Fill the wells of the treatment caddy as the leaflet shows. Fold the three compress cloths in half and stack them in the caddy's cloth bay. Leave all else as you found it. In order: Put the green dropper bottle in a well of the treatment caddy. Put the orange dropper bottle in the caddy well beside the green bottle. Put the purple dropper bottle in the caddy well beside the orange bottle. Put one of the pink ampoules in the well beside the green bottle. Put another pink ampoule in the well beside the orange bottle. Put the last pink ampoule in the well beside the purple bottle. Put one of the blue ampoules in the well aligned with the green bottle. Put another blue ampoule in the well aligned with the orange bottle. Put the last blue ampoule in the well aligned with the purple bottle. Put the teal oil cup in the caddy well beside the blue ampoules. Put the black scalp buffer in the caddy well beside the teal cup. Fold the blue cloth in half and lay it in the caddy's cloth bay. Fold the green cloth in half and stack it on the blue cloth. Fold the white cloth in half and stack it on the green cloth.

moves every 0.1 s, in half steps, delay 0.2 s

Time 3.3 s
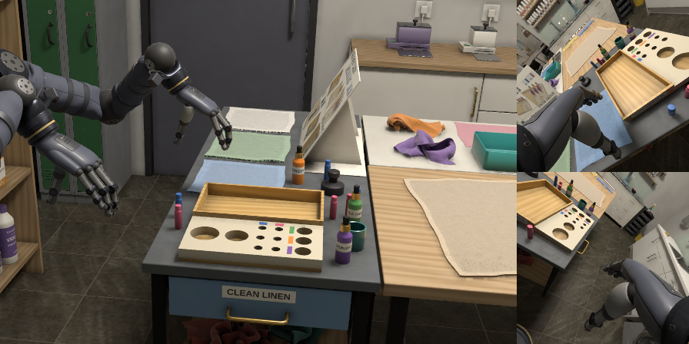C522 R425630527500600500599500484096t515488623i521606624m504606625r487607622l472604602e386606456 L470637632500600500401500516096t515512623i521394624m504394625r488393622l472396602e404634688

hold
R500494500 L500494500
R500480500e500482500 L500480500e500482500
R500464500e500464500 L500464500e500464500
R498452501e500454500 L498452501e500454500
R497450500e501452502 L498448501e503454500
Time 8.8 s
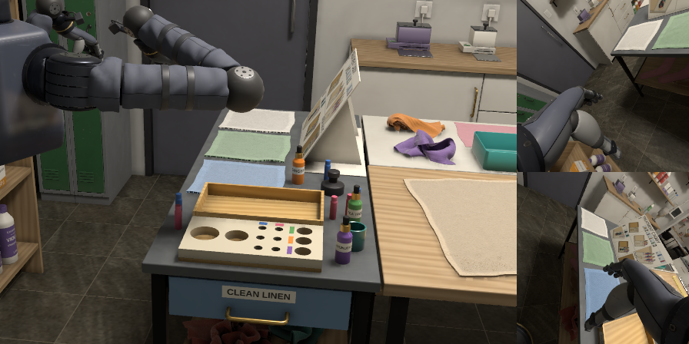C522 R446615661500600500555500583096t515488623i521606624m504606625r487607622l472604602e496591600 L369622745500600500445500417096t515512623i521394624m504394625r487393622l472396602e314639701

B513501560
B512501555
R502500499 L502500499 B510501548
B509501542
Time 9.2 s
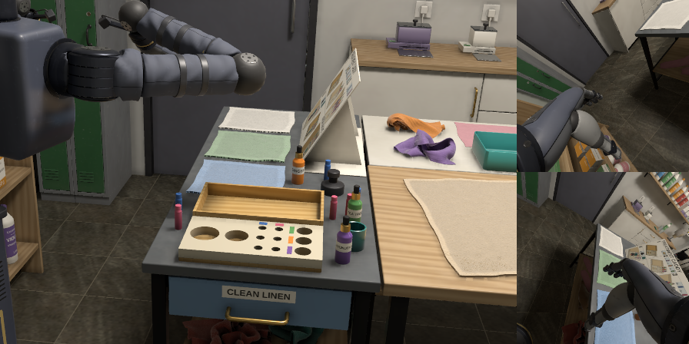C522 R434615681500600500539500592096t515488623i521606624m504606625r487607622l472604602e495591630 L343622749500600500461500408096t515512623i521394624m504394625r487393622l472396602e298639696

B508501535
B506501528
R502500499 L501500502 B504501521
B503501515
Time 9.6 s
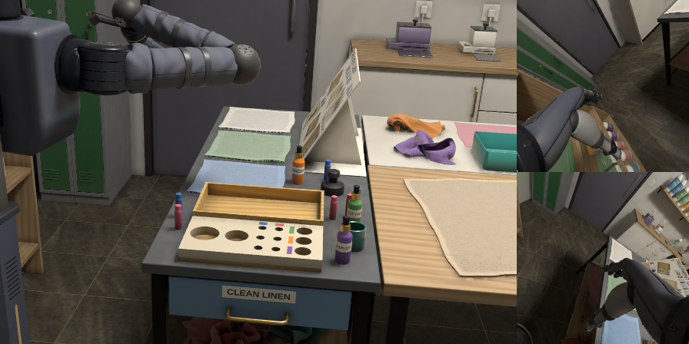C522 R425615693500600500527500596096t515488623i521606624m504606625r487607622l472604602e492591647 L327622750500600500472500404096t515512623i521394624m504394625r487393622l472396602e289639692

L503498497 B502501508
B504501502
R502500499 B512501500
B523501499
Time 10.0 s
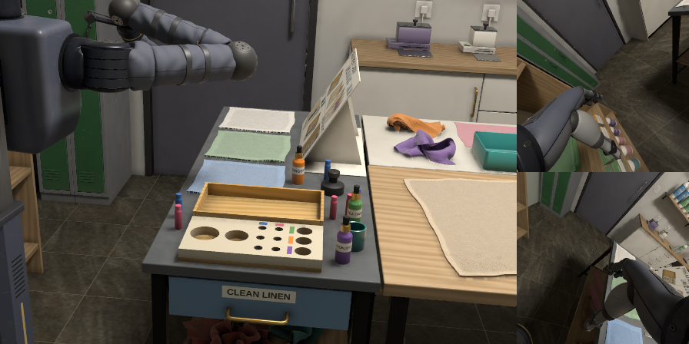C522 R422615696500600500524500597096t515488623i521606624m504606625r487607622l472604602e491591652 L322622749500600500476500403096t515512623i521394624m504394625r488393622l472396602e287639691

B533500496
L500506510 B543500493
B552500494
B559500495
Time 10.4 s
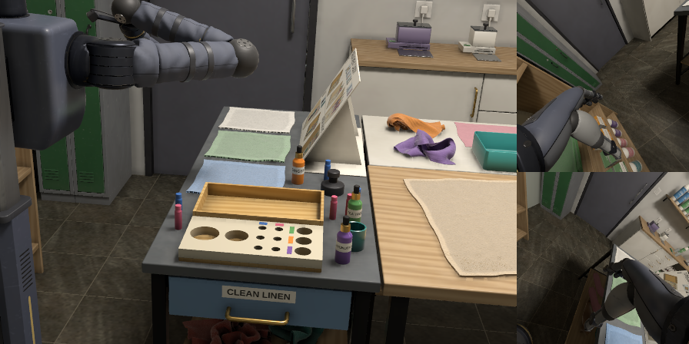C522 R424615706500600500523500597096t515488623i521606624m504606625r487607622l472604602e494591666 L323622759500600500477500403096t515512623i521394624m504394625r488393622l472396602e290639704

B563499495
B566499496
B568499497
B567499498
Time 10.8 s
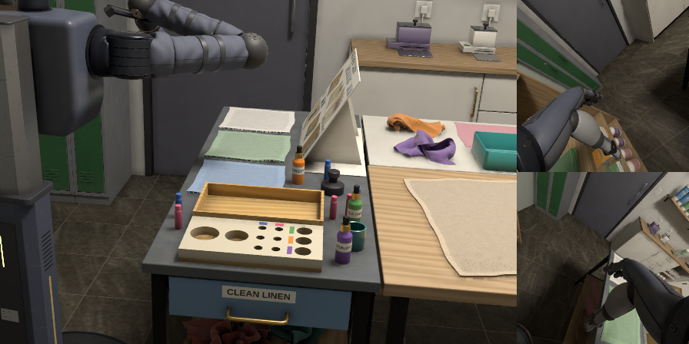C522 R430615731500600500524500597096t515488623i521606624m504606625r487607622l472604602e500591691 L330622785500600500476500403096t515512623i521394624m504394625r488393622l472396602e296639730

B565499498
B560499499
B554499499
B545499500
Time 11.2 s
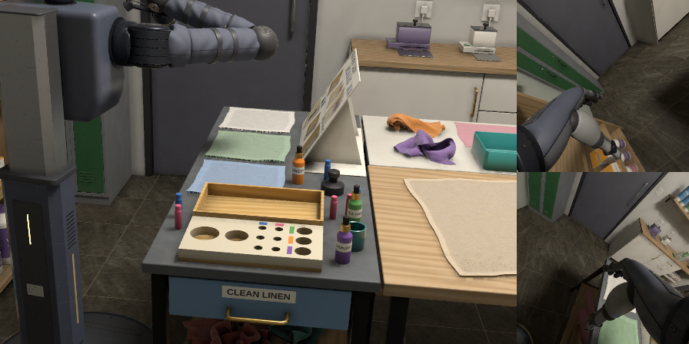C522 R438615759500600500524500597096t515488623i521606624m504606625r487607622l472604602e507591717 L337622813500600500476500403096t515512623i521394624m504394625r488393622l472396602e303639757

B536499501
B526499502
B516499502
B506499501
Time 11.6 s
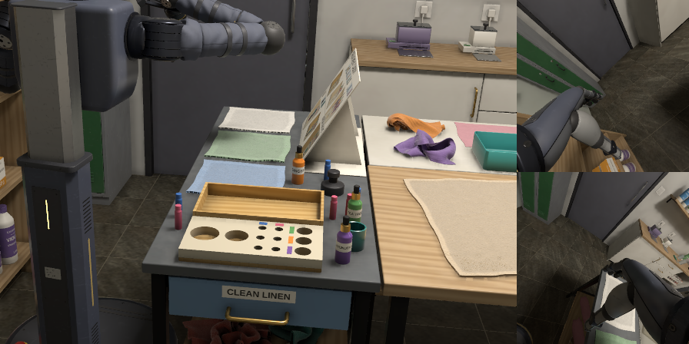C522 R443616777500600500524500597096t515488623i521606624m504606625r487607622l472604602e511591733 L343622831500600500475500403096t515512623i521394624m504394625r488393622l472396602e307639773

B500499497
B499499489
B499499480
L504500502 B500499472
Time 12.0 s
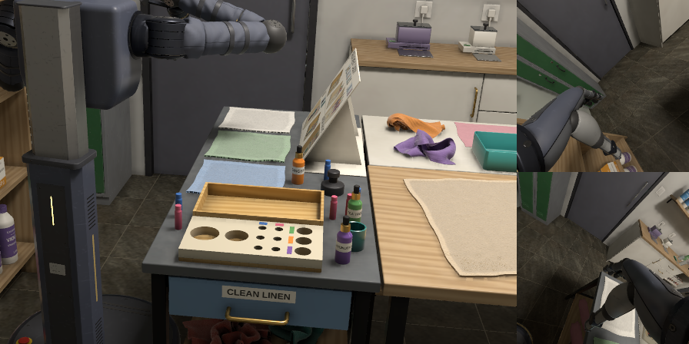C522 R443615778500600500525500597096t515488623i521606624m504606625r487607622l472604602e512591732 L344622833500600500475500403096t515512623i521394624m504394625r487393622l472396602e309639775

R503502500 B500499465
L503500500 B500499458
B500499451
R502498499 L502498499 B500499445
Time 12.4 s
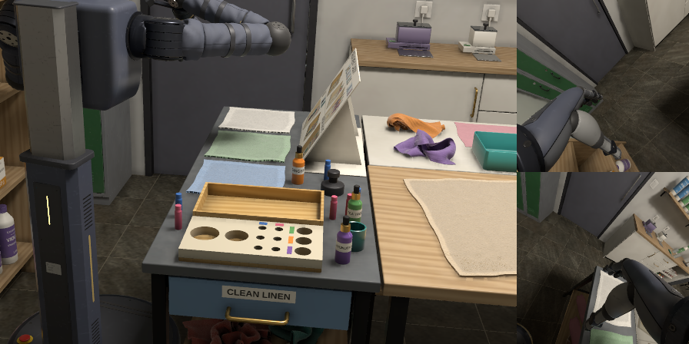C522 R452615773500600500533500594096t515488623i521606624m504606625r487607622l472604602e516591719 L357622836500600500466500406096t515512623i521394624m504394625r487393622l472396602e318639782

B500499440
R502500499 L503500500 B500499435
B500499431
R500500497 B499499427
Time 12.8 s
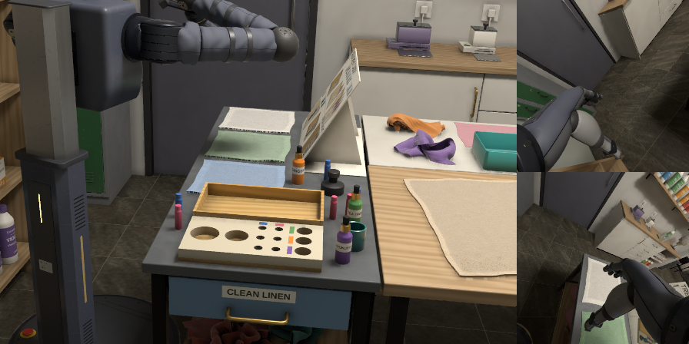C522 R465615760500600500549500587096t515488623i521606624m504606625r487607622l472604602e520591695 L383622838500600500451500413096t515512623i521394624m504394625r487393622l472396602e337639793

B499499423
B500499419
B500499417
B499499416
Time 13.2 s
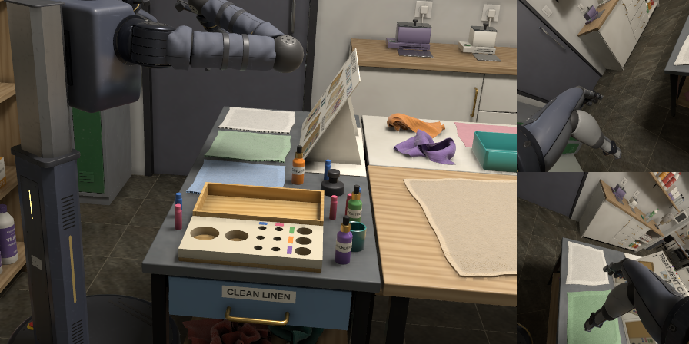C522 R480615740500600500567500574096t515488623i521606624m504606625r487607622l472604602e519591664 L417622835500600500433500426096t515512623i521394624m504394625r487393622l472396602e362639801

B499499415
L499498498 B499499414
B500499414
B500499415
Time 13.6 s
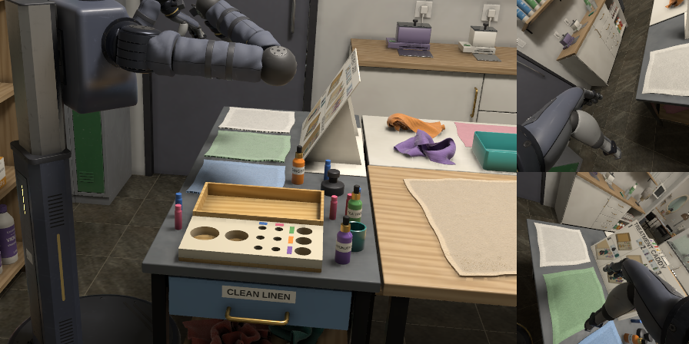C522 R490615714500600500583500555096t515488623i521606624m504606625r487607622l472604602e509591631 L453622822500600500417500445096t515512623i521394624m504394625r487393622l472396602e392639802

B499499418
B499499421
B499499423
B499499426
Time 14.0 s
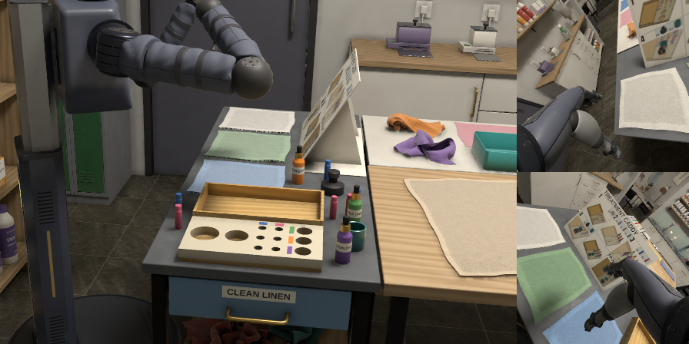C522 R495616687500600500594500533096t515488623i521606624m504606625r487607622l472604602e492591602 L485622800500600500406500467096t515512623i521394624m504394625r487393622l472396602e420639797

B499499431
B499499436
L498500501 B499499441
B499499447
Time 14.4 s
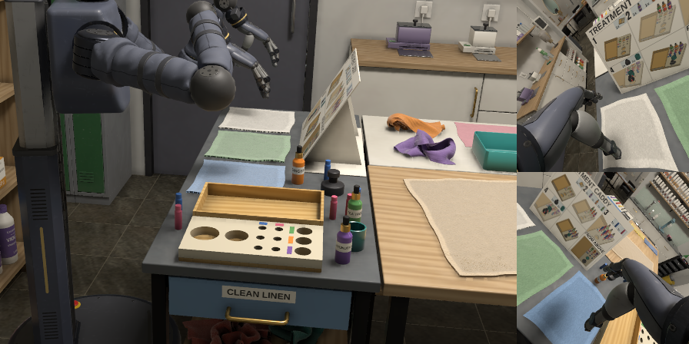C522 R492615663500600500599500512096t515488623i521606624m504606625r487607622l472604602e472591581 L507622776500600500401500488096t515512623i521394624m504394625r488393622l472396602e443638787

B499499453
L498500501 B499499460
R501500502 B499499466
B500499474
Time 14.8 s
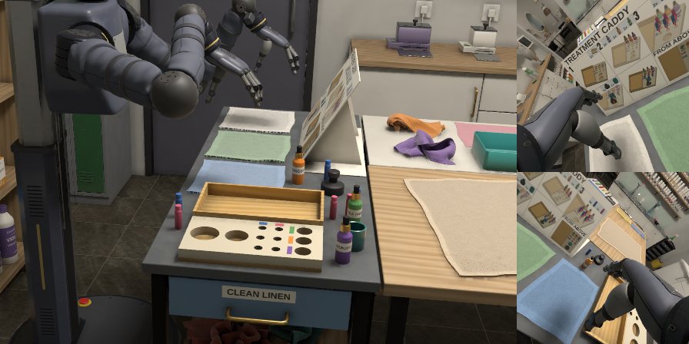C522 R487615647500600500600500497096t515488623i521606624m504606625r487607622l472604602e456591570 L520622756500600500400500504096t515512623i521394624m504394625r488393622l472396602e457639778

R500500503 L500500503 B500499481
L500500503 B499499489
hold
R500498503 L497500503
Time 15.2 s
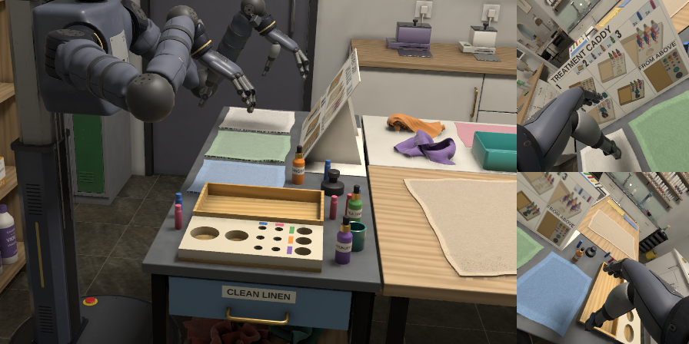C522 R484615640500600500599500490096t515488623i521606624m504606625r487607622l472604602e450591566 L524622746500600500401500511096t515512623i521394624m504394625r488393622l472396602e462639773

hold
hold
B500500500
hold
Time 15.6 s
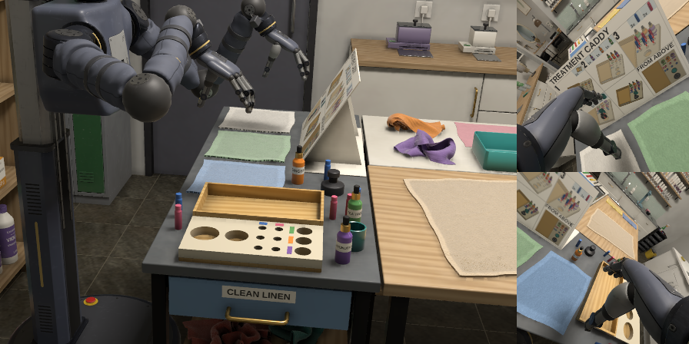C522 R484615640500600500599500489096t515488623i521606624m504606625r487607622l472604602e449591566 L524622746500600500401500511096t515512623i521394624m504394625r488393622l472396602e462639773

Ri501500500r500489501l500498501
Ri502500500m501500500r500458494l502476507
Ri502500500m502500500r502437467l506446496
Rm502500500r503450448l507440468
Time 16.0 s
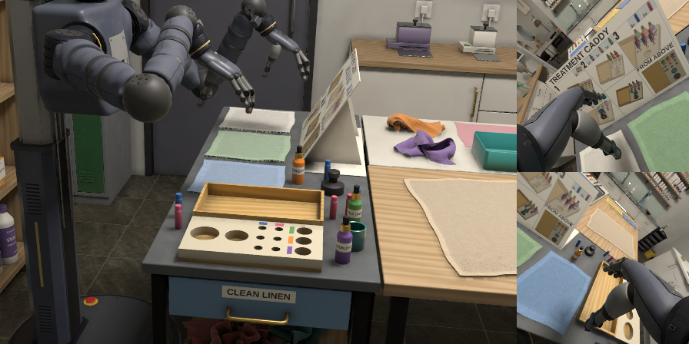C522 R484615640500600500599500489096t515488623i522605624m504606625r487599622l472602603e449591566 L524622746500600500401500511096t515512623i521394624m504394625r488393622l472396602e462639773

Rl505463455
Rl501490465
Rl500500486
Rt500501500i500498501m500499500r500501495l500501494
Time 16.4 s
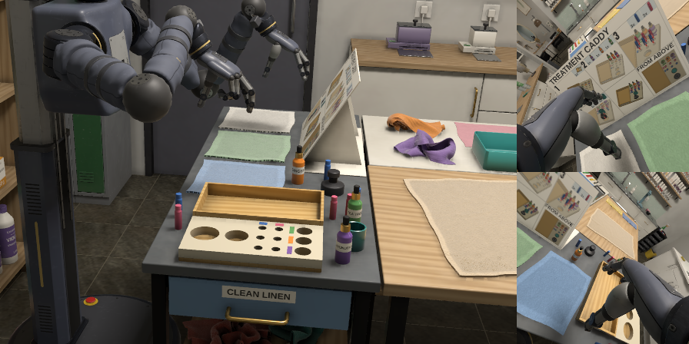C522 R484615640500600500599500489096t515488623i523606624m506606625r490539572l479538570e449591566 L524622746500600500401500511096t515512623i521394624m504394625r488393622l472396602e462639773

R503500497t500509501i500488501m500491500
R511502494t500511501i500486501m500488500e493492495
R520504489t500514501i501489500m500488500e486482486
R529504482500498500500t500512500i501490500m500488500e480488482
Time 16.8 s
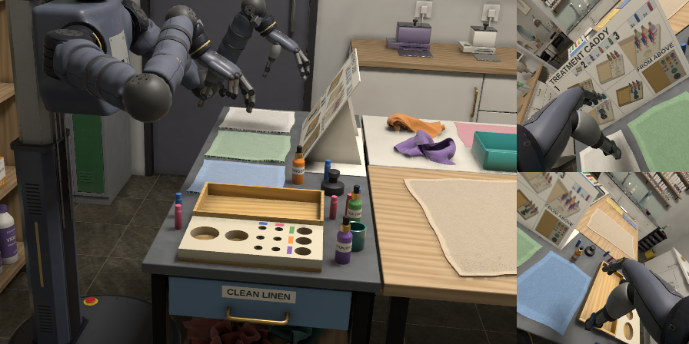C522 R485615639500600500599500489090t515493624i523597626m506601625r490540567l479539560e449591565 L524622746500600500401500511096t515512623i521394624m504394625r487393622l472396602e462639773

R539506475t500513500i500490500m500488500e479500481
R550510469500498500500t500506500i500498500m500498500
R562512465500496500500t501520499i499492500m500492499r500500498l500500498
R571514460t500504500i500498500m500497500r500500499l501500500
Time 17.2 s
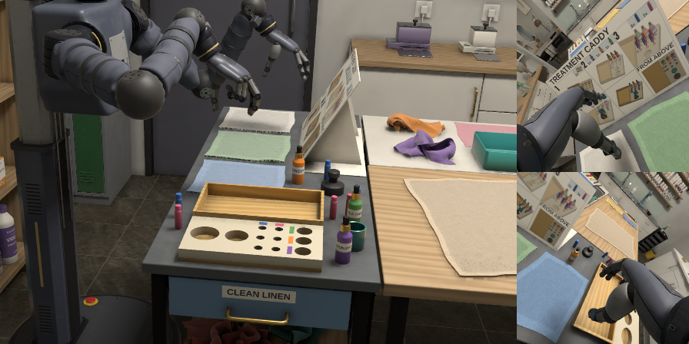C522 R492617635500600500600500490060t515509624i524584626m506585625r490540566l479539560e445590562 L524622746500600500401500511096t515512623i521394624m504394625r487393622l472396602e462639773

R575514456502496499500t501516498i499490499m500490499r500500498l500500499
R575514456t499493500i500501499m500499500r500500501l500500501
R575514456500496497500i500502500m500501500
R577514458
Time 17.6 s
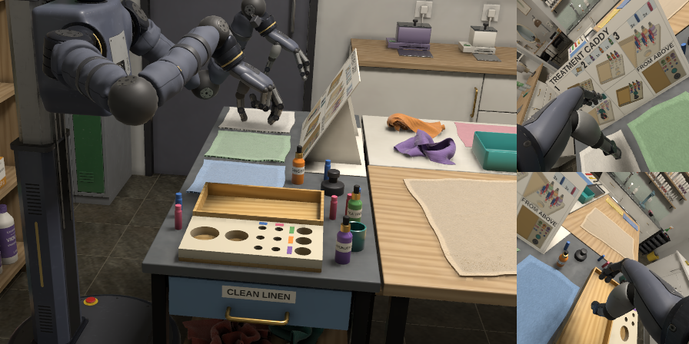C522 R507620627499600500600501493040t516522624i523577625m506579625r490540565l479539559e443593561 L524622746500600500401500511096t515512623i521394624m504394625r487393622l472396602e462639773

R577514458499496498500t500496500
R577514458
R577514458502496499500
R575512456502496499500
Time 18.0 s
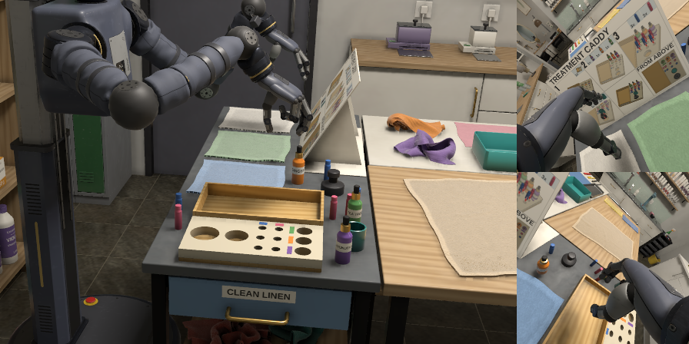C522 R523623617499600500600501496053t515513624i523581626m506581625r490540566l479539560e445594562 L524622746500600500401500511096t515512623i521394624m504394625r487393622l472396602e462639773

R575514456500496497500
R577516458499496498500
R574522460499496498500
R572528462
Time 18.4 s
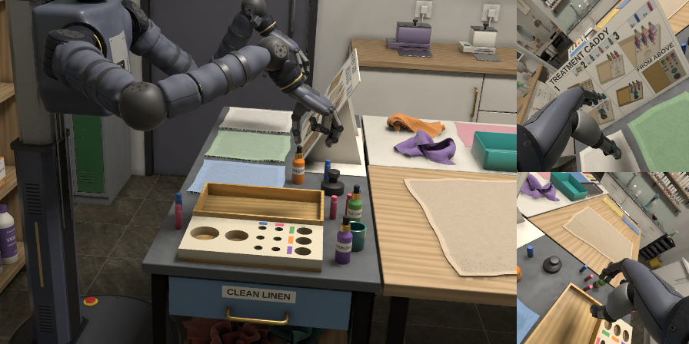C522 R540626607499600500600501499053t515513624i523581626m506581625r490540566l479539560e450596567 L524622746500600500401500511096t515512623i521394624m504394625r488393622l472396602e462639773

R565536465
R554536468
R542534476
R533528483
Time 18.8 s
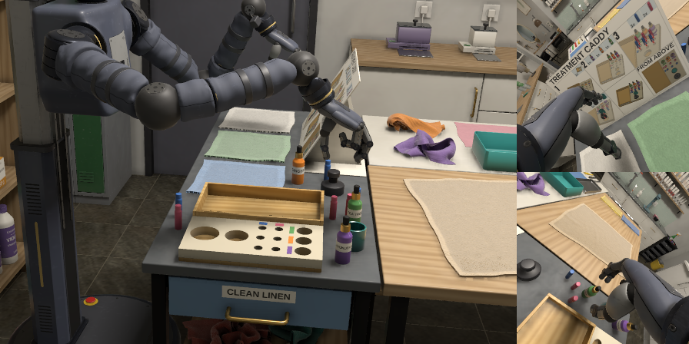C522 R554633599499600500600501500053t515513624i523581626m506581625r490540566l479539560e456598574 L524622746500600500401500511096t515512623i521394624m504394625r487393622l472396602e462639773

R524522488
R515514493
R507508496
hold
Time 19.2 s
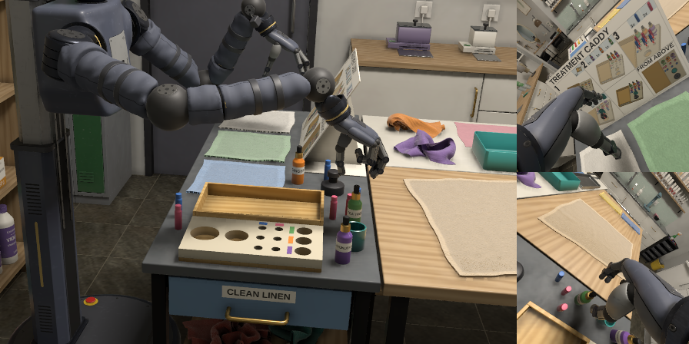C522 R561638595500600500600500500053t515513624i523581626m506581625r490540566l479539560e459599578 L524622746500600500401500511096t515512623i521394624m504394625r487393622l472396602e462639773

R500500500
hold
Rt500501500i500499500
R498504501m500499500
R496510501
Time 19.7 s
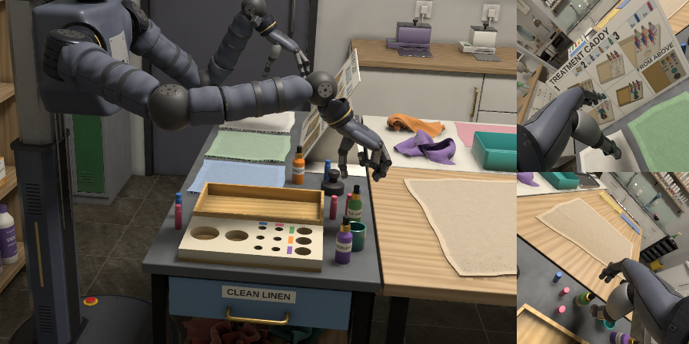C522 R561639595500600500600500500053t515513624i523581626m506581625r490540566l479539560e459599578 L524622746500600500401500511096t515512623i521394624m504394625r488393622l472396602e462639773

R493522501e491504492
R493534501
R494544499503500500500
R497552500
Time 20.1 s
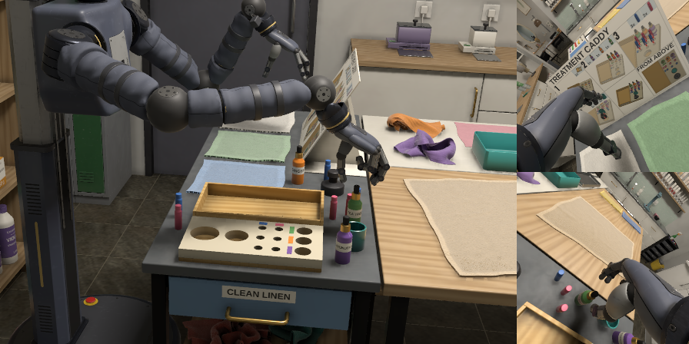C522 R560643595500600500600500500052t515514624i523580626m506580625r490540566l479539560e458601577 L524622746500600500401500511096t515512623i521394624m504394625r488393622l472396602e462639773

R499552498500500500500
R500548500
R500536500
R500524500
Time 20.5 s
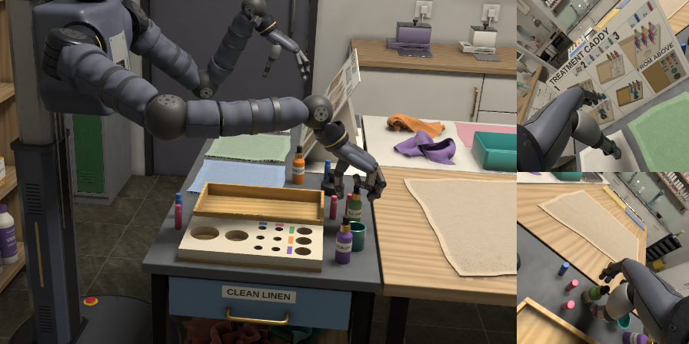C522 R560654595500600500600500500052t515514624i523580626m506580625r490540566l479539560e457606578 L524622746500600500401500511096t515512623i521394624m504394625r487393622l472396602e462639773

R500512500
hold
hold
Rt500505500i500495500m500495500
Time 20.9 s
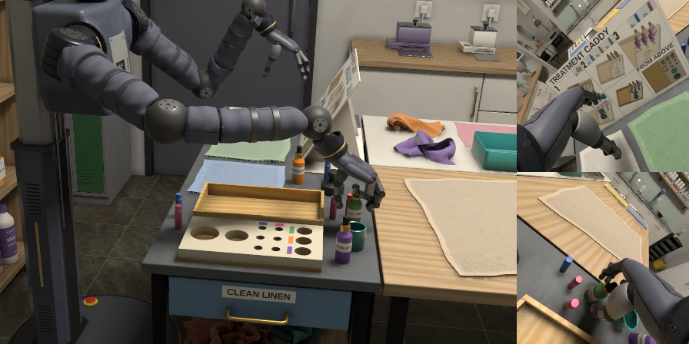C522 R560658595500600500600500500052t515514624i523580626m506580625r490540566l479539560e457607578 L524622746500600500401500511096t515512623i521394624m504394625r487393622l472396602e462639773

hold
Ri500495500m500496500
Rt500504500i500495500m500496500
Ri500495500m500496500
Rt500504500i500495500m500496500
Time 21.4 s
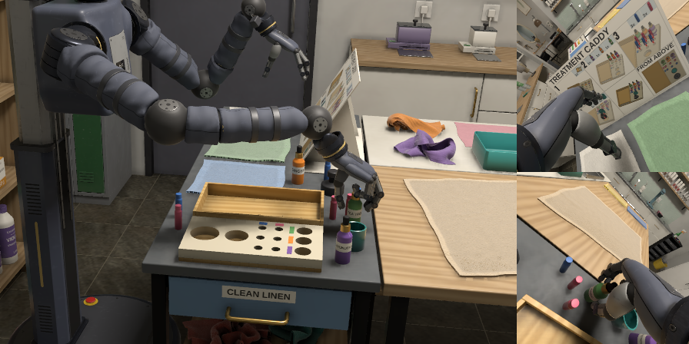C522 R560658595500600500600500500041t515519624i523574626m506575625r490540566l479539560e457607578 L524622746500600500401500511096t515512623i521394624m504394625r488393622l472396602e462639773

Rt500504500i500494500m500496500
Rt500504500i500494500m500496500
Rt500504500i500494500m500496500
Rt500504500i500499500m500496500
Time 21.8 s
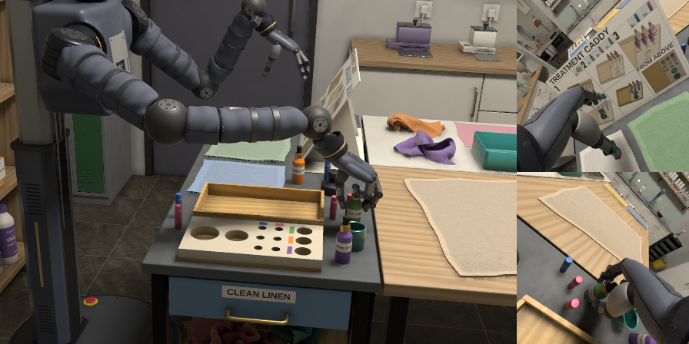C522 R560658595500600500600500500030t515523624i523567626m506569625r490540566l479539560e457607578 L524622746500600500401500511096t515512623i521394624m504394625r488393622l472396602e462639773

Rt500499500m500496500
Rm500496500
Rt500505499i500495499m500499500
Rt501514497i500492498m500498498r500500497l500500498
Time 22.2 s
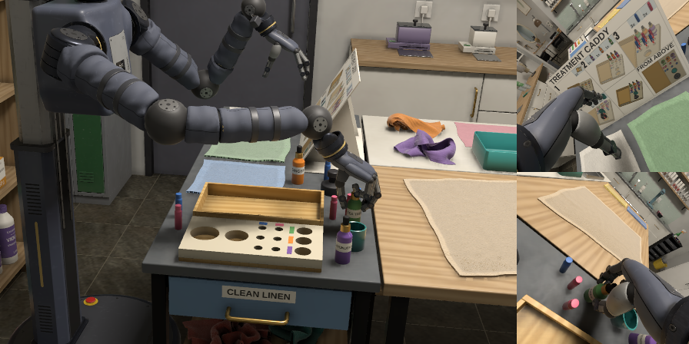C522 R560658595500600500600500500028t515523625i523566626m506565625r490540566l479539560e457607578 L524622746500600500401500511096t515512623i521394624m504394625r488393622l472396602e462639773

Rt501513498i500494499m500498499l501500497
Rt501512497i499493498m500496498r500500497
Rt501512497r500500497l501501497
Ri498492497m500495498r500500497
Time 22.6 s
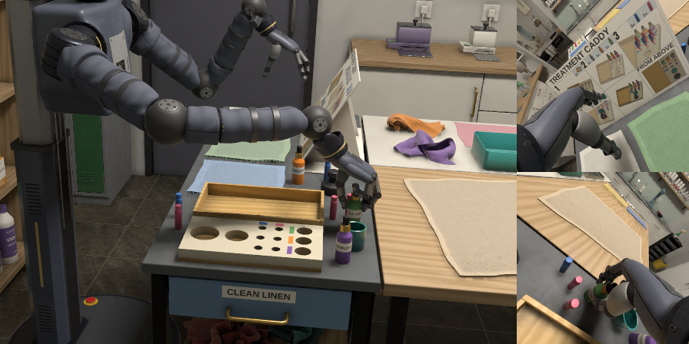C522 R560658595500600500600500500025t515526624i524565626m506566625r490540563l479539557e457607578 L524622746500600500401500511096t515512623i521394624m504394625r487393622l472396602e462639773

Ri498492498r500500497l500500498
R500498500t502513497r500500497l500500498
R500492500m500495498l500500498
R500480500i499491498r500501498l500501498
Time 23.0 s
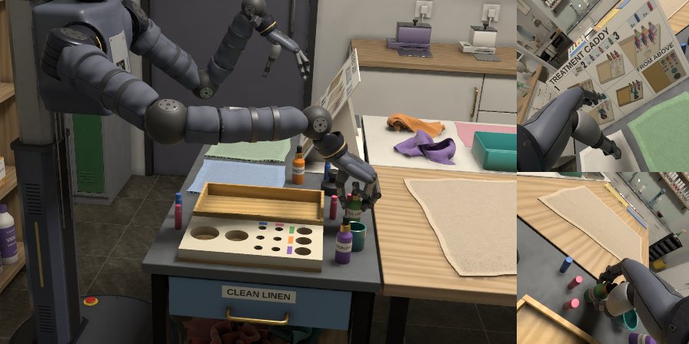C522 R560658595500600500600500500025t515526624i524565626m506566625r490540560l479540554e457607578 L524622746500600500401500511096t515512623i521394624m504394625r488393622l472396602e462639773

R500466500t502514497l500501498
R498454501i499491497r499501498
R497440500t502515496m500494498r499501499l500501499
R491432492t502517496i498490497m500493498
